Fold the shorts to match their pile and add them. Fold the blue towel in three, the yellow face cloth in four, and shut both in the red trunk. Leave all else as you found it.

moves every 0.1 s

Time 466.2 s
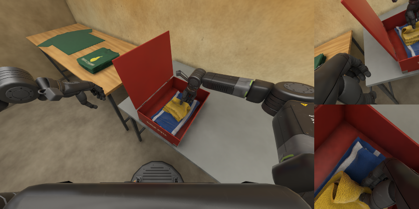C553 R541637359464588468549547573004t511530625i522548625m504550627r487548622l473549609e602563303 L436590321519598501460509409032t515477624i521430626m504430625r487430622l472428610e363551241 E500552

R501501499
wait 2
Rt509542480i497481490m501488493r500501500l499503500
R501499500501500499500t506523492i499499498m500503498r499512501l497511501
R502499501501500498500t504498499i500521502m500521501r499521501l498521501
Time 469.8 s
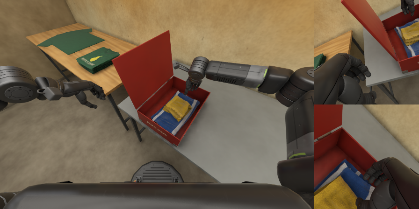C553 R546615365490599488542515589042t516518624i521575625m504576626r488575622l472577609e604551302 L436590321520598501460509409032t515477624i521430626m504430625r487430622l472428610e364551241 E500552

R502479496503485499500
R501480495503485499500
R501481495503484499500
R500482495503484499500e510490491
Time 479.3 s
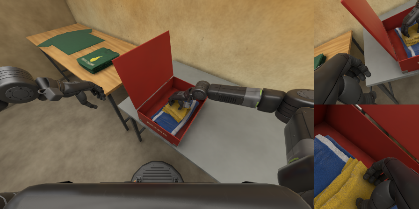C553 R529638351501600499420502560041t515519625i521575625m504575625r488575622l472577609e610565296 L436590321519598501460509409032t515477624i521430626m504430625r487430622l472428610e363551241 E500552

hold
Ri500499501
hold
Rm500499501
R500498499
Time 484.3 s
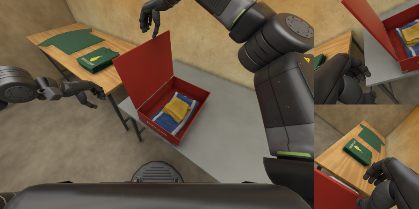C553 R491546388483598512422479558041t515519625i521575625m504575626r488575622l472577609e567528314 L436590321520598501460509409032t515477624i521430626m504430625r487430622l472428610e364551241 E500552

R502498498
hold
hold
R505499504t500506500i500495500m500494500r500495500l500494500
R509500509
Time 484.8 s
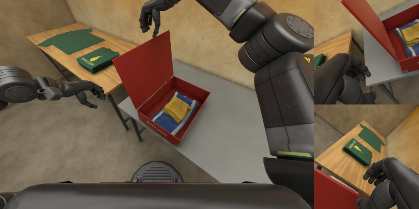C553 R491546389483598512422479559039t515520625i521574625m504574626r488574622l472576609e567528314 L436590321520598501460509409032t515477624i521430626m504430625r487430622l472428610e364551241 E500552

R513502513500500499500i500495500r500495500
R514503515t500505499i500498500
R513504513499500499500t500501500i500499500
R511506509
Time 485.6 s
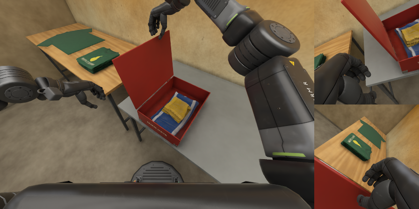C553 R499552397485598511421482559029t515525625i521569625m504569626r488570622l472572609e563532315 L436590321520598501460509409032t515477624i521430626m504430625r487430622l472428610e364551241 E500552

R507516498e512505500 Le500499499
R505511497499500499500e507504499
Re502504500
hold
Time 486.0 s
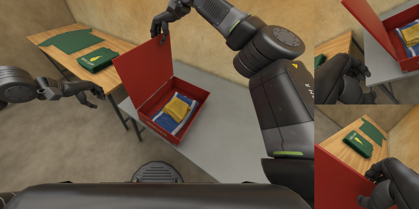C553 R501558396486599510421483559029t515525625i521569625m504569626r488569622l472572609e567534315 L436590321519598501460509409032t515477624i521430626m504430625r487430622l472428610e364550241 E500552

hold
R501500499
hold
hold
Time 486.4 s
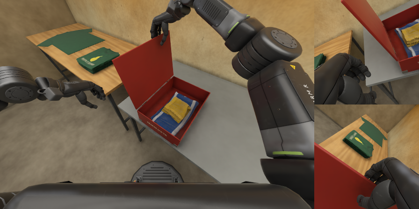C553 R501558396486599510421483559029t515525625i521569625m504569626r488569622l472572609e567535315 L436590321520598501460509409032t515477624i521430626m504430625r487430622l472428610e364550241 E500552

R505497496501500501500t500506500i500495500m500494500r500495500l500495500
R509496493
R513495491501501502500i500495500r500495500l500500501
R515495489501501502500t500504499i500498500l501500500
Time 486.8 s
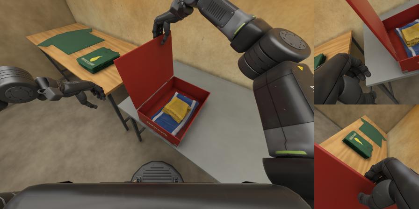C553 R504557394485598511421481559019t515530625i521564625m504564626r488565622l472569609e573535314 L436590321520598501460509409032t515477624i521430626m504430625r487430622l472428610e364550241 E500552

R517495488502500502500t501510497i500495499m500497499r500496500l500499500
R516495487t500501500i500499500m500499500r500498500l500495500e525500492
R516496487501500502500t500498501r500499499e524499492
R516497487501500502500e523499492
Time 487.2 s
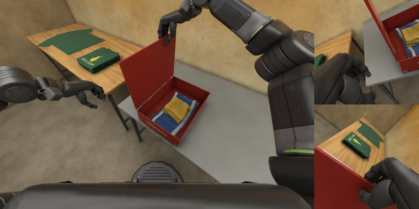C553 R510555390483598513422478559014t515533624i521562625m504562626r488563622l472566609e583535311 L436590321520598501460509409032t515477624i521430626m504430625r487430622l472428610e364550241 E500552

R516498488501500502500
R516498488501500502500
R516499488501500502500
R516499487502500503500
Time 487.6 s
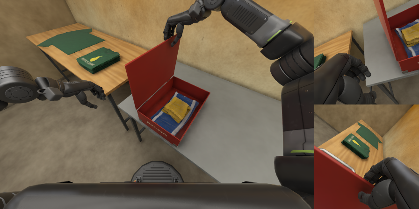C553 R516555385480597515423475558016t515532625i521563625m504563626r488563621l473565609e592536308 L436590321520598501460509409032t515477624i521430626m504430625r487430622l472428610e364550241 E500552

R516499487502500503500
R516500487502500503500
R516500488502499503500
R516501488502499503500
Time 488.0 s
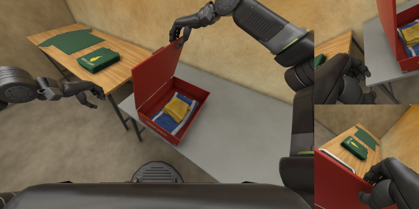C553 R522555381476595518424470557016t515532625i521563625m504563626r488563621l473565609e601539303 L436590321520598501460509409032t515477624i521430626m504430625r487430622l472428610e363551241 E500552

R516502488502500503500
R515503488502500503500
R515504488502500503500
R515504488503500504500
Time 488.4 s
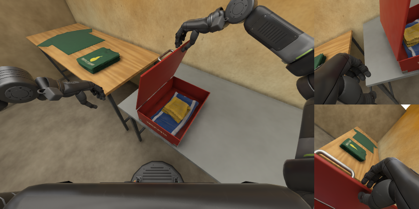C553 R528557376472594521425465556016t515531625i521563625m504563626r488563621l473565609e609543298 L436590321520598501460509409032t515477624i521430626m504430625r487430622l472428610e363551241 E500552

R515504488503500504500
R515505488502500503500
R513504489502500503500e515506485
R511504491502500503500e513504486
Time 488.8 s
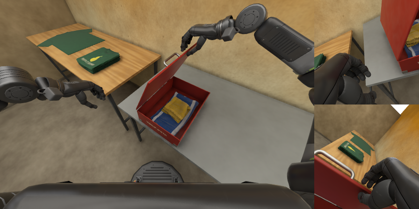C553 R534559372467591525427459555017t515530625i521563625m504563626r488563621l473565609e617546291 L436590321519598501460509409032t515477624i521430626m504430625r487430622l472428610e363551241 E500552

R509504493t499501499
R508503494501500502500
hold
hold
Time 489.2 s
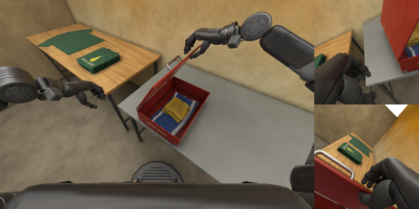C553 R537561369465590526429456554017t515530624i521563625m504563626r488563621l473565609e620548288 L436590321519598501460509409032t515477624i521430626m504430625r487430622l472428610e363551242 E500552

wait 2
Rt500503500
hold
R500499501
Rt501503499
Rt501504499
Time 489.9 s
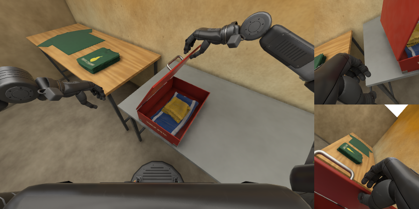C553 R537561370465590526428456554017t515530624i521563625m504563626r488563621l473565609e620548288 L436590321519598501460509409032t515477624i521430626m504430625r487430622l472428610e363551242 E500552

hold
hold
R503501497t500502499i500501500m500502500r500502500l500502500
R507504494501500501500t500501499
R512506491502500502500i500501500
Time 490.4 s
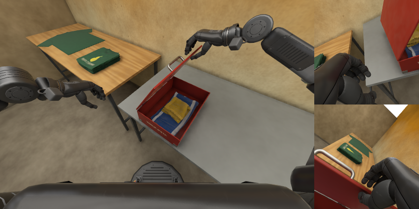C553 R538562368464589527429455554018t515531624i521564625m504564626r487565621l473567609e621549286 L436590321519598501460509409032t515477624i521430626m504430625r487430622l472428610e363551241 E500552

R515508488502500503500
R515509488502500503500t499500500
R514509489502499503500
R513509489502499503500
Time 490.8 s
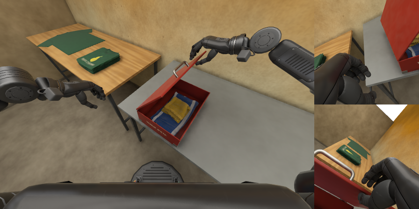C553 R543565364460587529430451552020t515529624i521564625m504564626r487565621l473567609e626553279 L436590321519598501460509409032t515477624i521430626m504430625r487430622l472428610e363551242 E500552

R513511490502500503500
R513511490502500503500
R513512490502500502500t500502500
R513512490502500502500
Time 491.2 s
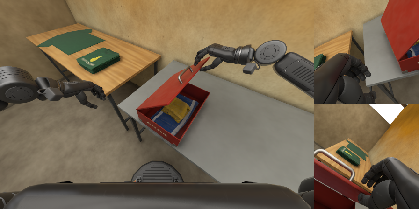C553 R549570360457584532432447551021t515528624i521564625m504564626r487565621l473567609e630556272 L436590321519598501460509409032t515477624i521430626m504430625r487430622l472428610e363551242 E500552

R512513491502500503500
R512514491502500503500t501503499
R511514492502500502500
R510514492501500502500t501504499
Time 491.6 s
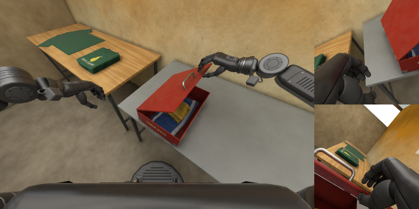C553 R554577356454581535435442549020t515528624i521564625m504564626r487565621l473567609e633559265 L436590321519598501460509409032t515477624i521430626m504430625r487430622l472428610e363551242 E500552

R510514492501500503500
R510515492502500503500
R509515493502500502500
R509516493502500502500
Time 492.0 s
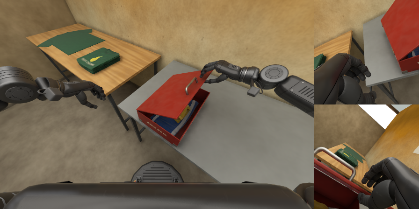C553 R558583354451579537437439548020t515529624i521564625m504565626r487565621l473567609e634561259 L436590321519598501460509409032t515477624i521430626m504430625r487430622l472428610e363551242 E500552

R509516493t500503500
R509516493501500502500
R508516494501500502500
R507518495501500502500
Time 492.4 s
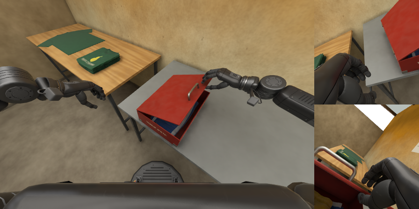C553 R562591351448576539439436546020t515529625i521564625m504565626r487565621l473567609e635563254 L436590321519598501460509409032t515477624i521430626m504430625r487430622l472428610e363551242 E500552

R506518495502500502500
R506518495t500504499e500511492
R506518495501499501500e499513493
R505518496501499502500e498514495
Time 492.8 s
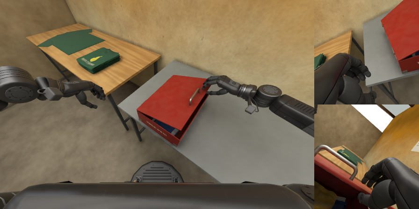C553 R564599349446574540440433544019t515530625i521564625m504565626r487565621l473567609e635567251 L436590321519598501460509409032t515477624i521430626m504430625r487430622l472428610e363551242 E500552

R504517497e498514494
R504518497501500501500t500503499e497516494
R503519497501500501500e496518495
R503517498e496517495
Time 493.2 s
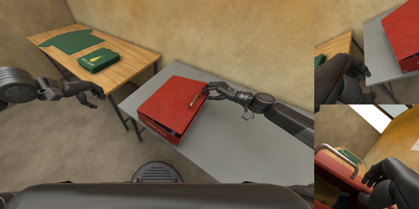C553 R566606348445573541442431543019t515530624i521564625m504565626r487565621l473567609e634574249 L436590321519598501460509409032t515477624i521430626m504430625r487430622l472428610e363551242 E500552

R502515498e496516495
R502511499e496513496
R501509499500500501500
Rt500502499
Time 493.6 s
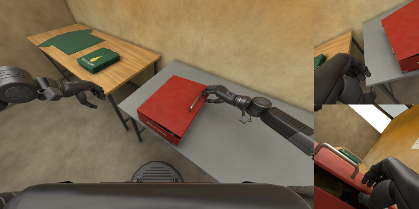C553 R567612347444572541443431543019t515530624i521564625m504565626r487565621l473567609e632580248 L436590321519598501460509409032t515477624i521430626m504430625r487430622l472428610e363551242 E500552

R500501500
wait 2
R500500500
R500501500t500504499
R500502500e498507498
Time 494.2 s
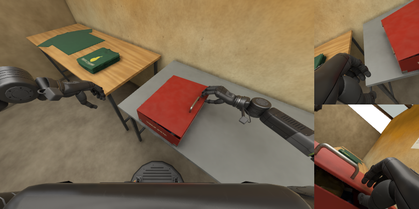C553 R567612347444572541443431543020t515529624i521564625m504565626r487565621l473567609e632581247 L436590321519598501460509409032t515477624i521430626m504430625r487430622l472428610e363551242 E500552

R500503500e497509498
R499503500e497508498
R500502500e497506498
R500501500e498505497
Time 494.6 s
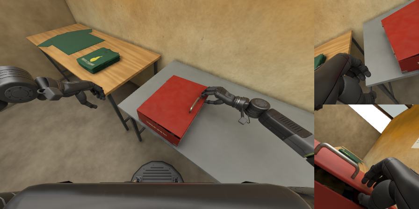C553 R567614347444572541443431543020t515529624i521564625m504565626r487565621l473567609e631584247 L436590321519598501460509409032t515477624i521430626m504430625r487430622l472428610e363551242 E500552

R500501500e498505498
R501500499t500504500e498505497
R503500498e499504496
R503500498e499504496
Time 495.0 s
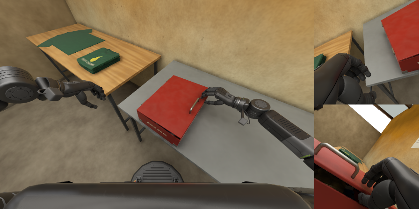C553 R567614347444572541443431543019t515529624i521564625m504565626r487565621l473567609e630586245 L436590321519598501460509409032t515477624i521430626m504430625r487430622l472428610e363551242 E500552

R502501498e499504497
R502500499e498504497
R501502499e497505497
R501502499t500499500e497506497
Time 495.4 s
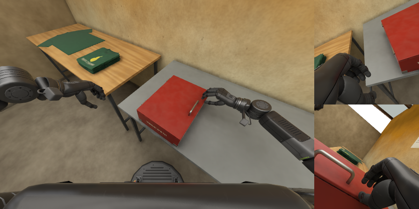C553 R568615346444572541443430543016t515532624i521564625m504565626r487565621l473567609e629588244 L436590321519598501460509409032t515477624i521430626m504430625r487430622l472428610e363551242 E500552

R501503499t500497500e497506497
R502502499e497506497
R502502499e497506497
R502502499e497506497
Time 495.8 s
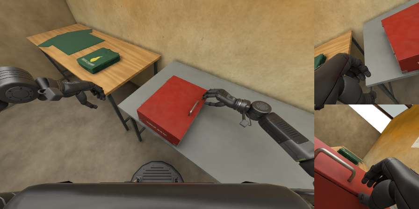C553 R569616345444572541443431543019t515530624i521564625m504565626r487565621l473567609e628591243 L436590321519598501460509409032t515477624i521430626m504430625r487430622l472428610e363551242 E500552

R502502499e498505497
R502500499e499503497
R501500499
hold
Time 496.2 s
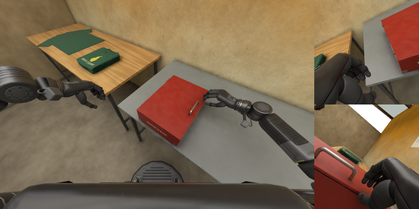C553 R570616345444572541443431543019t515530624i521564625m504565626r487565621l473567609e627592242 L436590321519598501460509409032t515477624i521430626m504430625r487430622l472428610e363551242 E500552

hold
hold
hold
R501500501
hold
R500500501
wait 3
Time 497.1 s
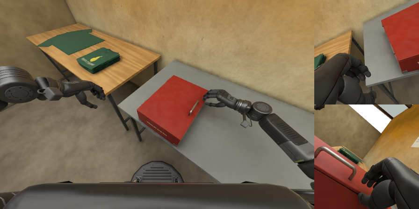C553 R570617345444572541442431543019t515530624i521564625m504565626r487565621l473567609e627592242 L436590321519598501460509409032t515477624i521430626m504430625r487430622l472428610e363551242 E500552

R503498498t500494500i500506500m500505499r500505500l500505500 Lt500506500i500494500m500494500r500494500l500494500
R506496496500501499500t500489500i500511500m500511499r500511500l500511500 Lt500511500i500489500m500489500r500488500l501490500
R509494493499501498500t500484500i500516500m500515500r500516500l500513500 Lt500516500i500484500m500484500r500487500l500484499
R511492491498501498500t500483500i500517500m500517500r500517500l500517500 Lt500517500i500483500m500483500r500484500l500484498
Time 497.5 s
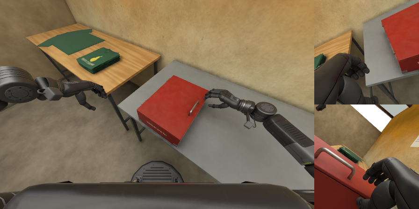C553 R573615343446573541442432544045t515517624i521577626m504577625r487578621l473579610e629590240 L436590321519598501460509409058t515489624i521416626m504416625r487417622l473414609e363551242 E500552

R512491491t500482500i500517500m500517500r500517500l500514499 Lt500518500i500483500m500483500r500482499l499485496
R511492492499502499500t500482500i500517500m500518500r500516500l500513497e503494488 Lt500518499i500483499m500483500r500481499l500487495
R510492492498502498500t500482500i500516500m500518500r500516500l500513494e503494488 Lt500514499i500487499m500486500r500488500l500491496
R510492492498502498500t500485498i500511499m500515500r500514500e505489489 Lr500493500l500493496
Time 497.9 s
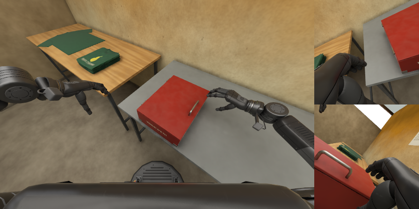C553 R578611339449575541441434547092t515493624i521600626m503600625r487600622l473596606e631586235 L436590321519598501460509409096t515511623i521395625m504396625r487396622l472399604e363550242 E500552

R510491493498503497500i500508498r500510500e507483490 Li500498499r500496500l500496497
R510490493497504497500l499506497
R509490493496505497500l499506497 Lt500501500l500500501
R508491493496505497500l499505497
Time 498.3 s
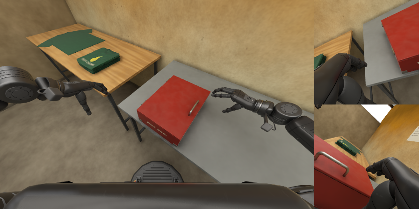C553 R582608336454579541442438553096t515488623i521601626m503606625r487607622l472602604e634578231 L436590321519598501460509409096t515512623i521398626m504394625r487394622l472396602e363551242 E500552

R507491493497504497500
R507491493497504498500 Ll500499500
R508490494497504498500 Ll500498499
R507490494496504497500e503486490
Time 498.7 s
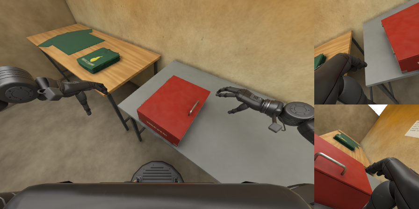C553 R586604333460582540443443560096t515488623i521601626m503606625r487607622l473601604e635573227 L436590321519598501460509409096t515512623i521399626m504394625r487394622l472396602e363551242 E500552

R507490494496505497500e502487490
R507490493497505497500e500491489
R506489493497504497500e499496489
R506490493496504497500
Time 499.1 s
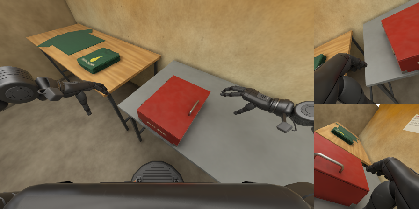C553 R588601330465586538445448566096t515488623i521601626m503606625r487607622l473601604e635569222 L436590321519598501460509409096t515512623i521399626m504394625r487394622l472395602e363551242 E500552

R506490494496504497500
R506489494497504497500
R505489494497504497500e498502491
R505489494497505497500e497505493
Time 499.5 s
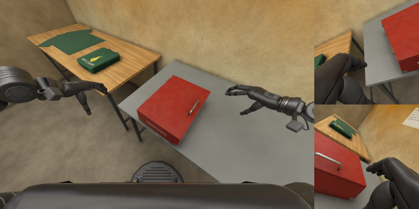C553 R591596326472589536447455572096t515488623i521601626m503606625r487607622l473601604e635568218 L436590321519598501460509409096t515512623i521399626m504394625r487394622l472395602e363550242 E500552

R504489495496505497500e498504494
R504489495496504497500e498504497
R504490496497504498500
R504491497498504498500
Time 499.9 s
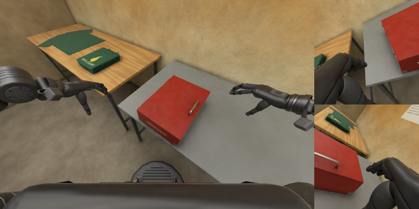C553 R594592324478592533451460577096t515488623i521601626m503606625r487607622l473601604e634570216 L436590321519598501460509409096t515512623i521399626m504394625r487394622l472395602e363551242 E500552

R502493497498503498500e499503498
R501494498498502498500e499505501
Re499505501
hold
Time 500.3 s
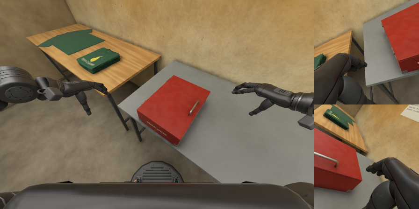C553 R594590323481593532452463579096t515488623i521601626m503606625r487607622l473601604e633572216 L436590321519598501460509409096t515512623i521399626m504394625r487394622l472395602e363551242 E500552

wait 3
R500499501l499503498
L499500502
L498501503
hold
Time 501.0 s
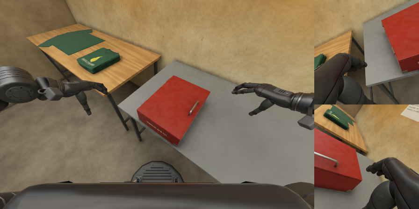C553 R594590323481593532452463579096t515488623i521602626m503606625r487607622l473601604e633572216 L436590322519598501460509409096t515512623i521399626m504394625r487394622l472395602e363551242 E500552

hold
hold
hold
hold
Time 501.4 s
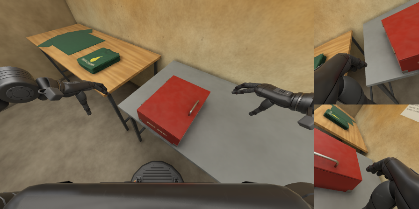C553 R594590323481593532452463579096t515488623i521602626m503606625r487607622l473601604e633572216 L436590322519598501460509409096t515512623i521399626m504394625r487394622l472395602e363551242 E500552

hold
hold
hold
hold
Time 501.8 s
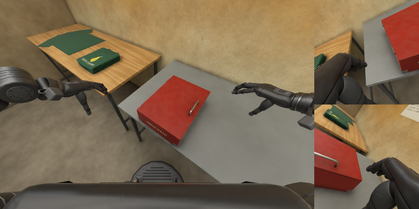C553 R594590323481593532452463579096t515488623i521602626m503606625r487607622l473601604e633572216 L436590322519598501460509409096t515512623i521399626m504394625r487394622l472395602e363551242 E500552

done
